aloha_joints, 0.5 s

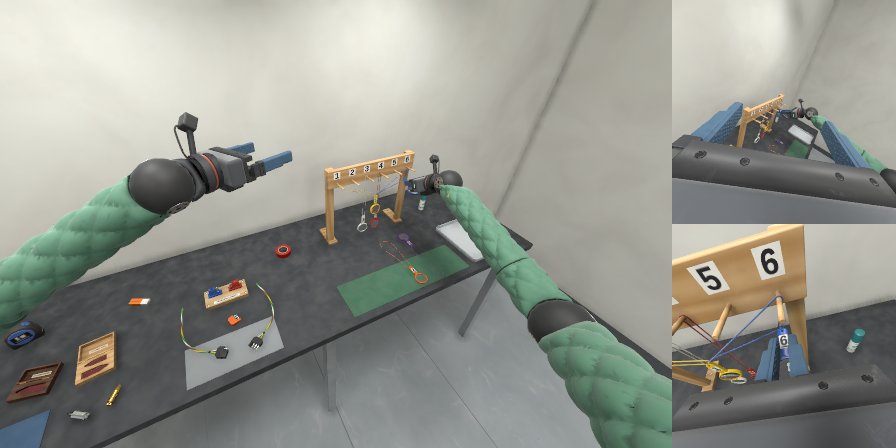R joints 52 20 -38 62 -123 38 -18, 1137 -154 251, 76 47 -45, 53 -85 0, 13. L joints 29 61 -20 142 33 -43 -131, 664 229 567, 86 -51 -7, -50 -86 11, 110. Torso joints 836. Camera 150 14 807, 77 10 -63, 13 -99 0
[0.504, 1.070, -0.346, 2.475, 0.578, -0.754, -2.286, 1.00, 0.915, 0.352, -0.662, 1.087, -2.140, 0.660, -0.313, 0.12, 0.836]

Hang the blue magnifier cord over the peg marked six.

[0.504, 1.069, -0.346, 2.475, 0.578, -0.754, -2.286, 1.00, 0.888, 0.344, -0.653, 1.107, -2.144, 0.607, -0.318, 0.07, 0.837]
